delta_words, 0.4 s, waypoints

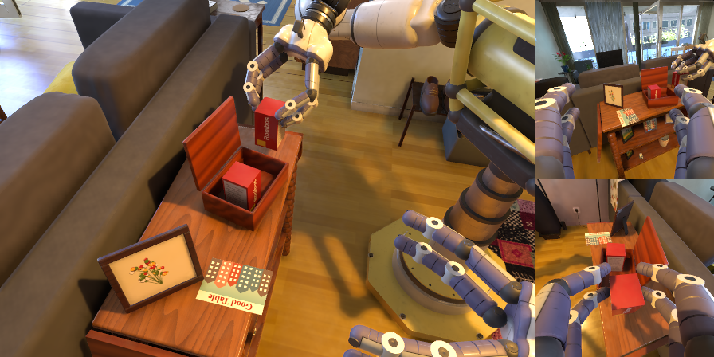R 7 561 763, -48 60 -64, -85 -14 50, 51, tips 29 -40 233, 29 37 232, -29 43 234, -29 -44 234. L 181 490 247, -85 7 52, 52 13 84, 202, tips 29 117 235, 29 -117 234, -29 -117 234, -29 117 234. Camera 759, 0 73 68, 100 0 0

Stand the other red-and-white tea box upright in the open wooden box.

R left 35 up 5 near 95 tipnear 1 cw 7 close 1t500500500i500500500m500493498r500508498 L right 1 tipaway 0
